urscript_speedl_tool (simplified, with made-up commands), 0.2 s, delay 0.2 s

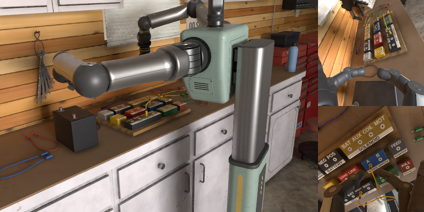R -79 454 1767, 3 100 1, 95 -3 31, 23, tips 0 -21 145, 23 99 132, 0 20 147, -23 102 129. L -292 384 1340, 29 50 82, 52 64 -57, 20, tips 0 20 129, 23 -101 131, 0 -18 131, -23 -101 131. Base. Camera 658, -1 33 94, 100 2 0

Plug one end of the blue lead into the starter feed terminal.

right: speedl(in_tool([0.000, 0.000, 0.000, 0.00, 0.00, 0.00]), a=5)
right: rq_move(208)
right: set_thumb([0.000, 0.000, 0.000])
right: set_index([0.000, 0.000, 0.000])
right: set_middle([0.000, 0.000, 0.000])
right: set_ring([0.000, 0.000, 0.000])
left: speedl(in_tool([-0.034, 0.112, -0.043, -0.26, 0.02, 1.53]), a=5)
left: rq_move(215)
left: set_thumb([0.000, 0.000, 0.000])
left: set_index([0.000, 0.000, 0.000])
left: set_middle([0.000, 0.000, 0.000])
left: set_ring([0.000, 0.000, 0.000])
set_base([0.000, 0.000, 0.00])
